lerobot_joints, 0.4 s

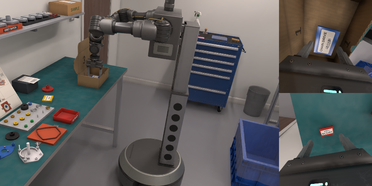R joints 83 29 -103 65 -61 -3 111, 664 -287 84, 20 6 -98, -28 96 0, 86. L joints 89 -2 -123 80 -58 4 -98, 518 33 57, 0 0 -100, -100 3 0, 80. Torso joints 850. Base. Camera 21 1706 791, 8 -90 -44, -98 -14 11
{"right_j1.pos": 82.6, "right_j2.pos": 28.6, "right_j3.pos": -103.0, "right_j4.pos": 64.8, "right_j5.pos": -61.0, "right_j6.pos": -3.1, "right_j7.pos": 111.0, "right_grip.pos": 78, "left_j1.pos": 89.2, "left_j2.pos": -1.7, "left_j3.pos": -122.6, "left_j4.pos": 80.1, "left_j5.pos": -57.7, "left_j6.pos": 4.2, "left_j7.pos": -98.5, "left_grip.pos": 72, "t1.pos": 850.5, "forward.pos": 0.0, "left.pos": 0.0, "turn_left.pos": 0.0}

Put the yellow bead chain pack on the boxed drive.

{"right_j1.pos": 83.1, "right_j2.pos": 28.5, "right_j3.pos": -103.9, "right_j4.pos": 65.0, "right_j5.pos": -60.6, "right_j6.pos": -2.7, "right_j7.pos": 111.5, "right_grip.pos": 78, "left_j1.pos": 97.0, "left_j2.pos": 10.2, "left_j3.pos": -119.0, "left_j4.pos": 99.8, "left_j5.pos": -62.0, "left_j6.pos": -1.4, "left_j7.pos": -76.2, "left_grip.pos": 87, "t1.pos": 849.6, "forward.pos": -0.1, "left.pos": 0.0, "turn_left.pos": 0.0}
